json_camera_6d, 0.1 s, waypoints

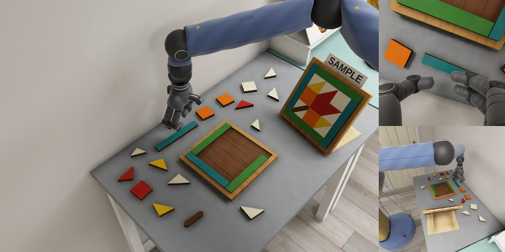R -32 -22 1355, -1 62 78, -51 67 -54, 33, tips 0 -26 158, 15 24 160, -15 34 164. Base. Camera 1045, -6 -67 -74
{"arm": {"position": [-0.032, -0.022, 1.355], "rotation": [0.861, 0.401, -0.312, -0.508, 0.671, -0.540], "gripper": 0.033, "thumb": [0.000, -0.026, 0.158], "index": [0.015, 0.024, 0.160], "middle": [-0.015, 0.034, 0.164]}, "base": [0.000, 0.000, 0.000]}

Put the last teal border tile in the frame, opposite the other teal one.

{"arm": {"position": [-0.037, -0.015, 1.347], "rotation": [0.988, 0.121, -0.097, -0.155, 0.747, -0.647], "gripper": 0.030, "thumb": [0.000, -0.026, 0.158], "index": [0.015, 0.023, 0.160], "middle": [-0.015, 0.031, 0.160]}, "base": [0.000, 0.000, -0.001]}
